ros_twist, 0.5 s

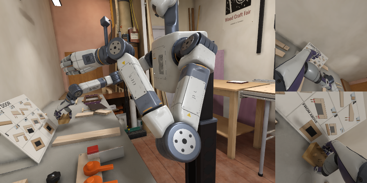R 705 -349 69, 1 -34 -94, 100 4 0, 55, tips 15 11 124, 20 81 125, 4 81 126, -13 81 122, -27 77 109. L 506 54 428, 26 -96 -4, -95 -26 15, 96, tips 15 12 123, 21 -106 124, 4 -106 125, -13 -107 122, -28 -104 102. Base. Camera 428 682 386, -24 -95 -18, -96 26 -8

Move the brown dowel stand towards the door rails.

right_twist: {linear: {x: 0.039, y: -0.217, z: -0.029}, angular: {x: -0.01, y: -0.01, z: -0.03}}
right_gripper: {position: 0.040}
right_thumb: {thumb_x: 0.000, thumb_y: 0.000, thumb_z: 0.000}
right_index: {index_x: 0.000, index_y: 0.000, index_z: 0.000}
right_middle: {middle_x: 0.000, middle_y: 0.000, middle_z: 0.000}
right_ring: {ring_x: 0.000, ring_y: 0.000, ring_z: 0.000}
right_little: {little_x: 0.000, little_y: 0.000, little_z: 0.000}
left_twist: {linear: {x: 0.000, y: 0.000, z: 0.000}, angular: {x: 0.00, y: 0.00, z: 0.00}}
left_gripper: {position: 0.096}
left_thumb: {thumb_x: 0.000, thumb_y: 0.000, thumb_z: 0.000}
left_index: {index_x: 0.000, index_y: 0.000, index_z: 0.000}
left_middle: {middle_x: 0.000, middle_y: 0.000, middle_z: 0.000}
left_ring: {ring_x: 0.000, ring_y: 0.000, ring_z: 0.000}
left_little: {little_x: 0.000, little_y: 0.000, little_z: 0.000}
cmd_vel: {linear: {x: 0.000, y: 0.000}, angular: {z: 0.000}}
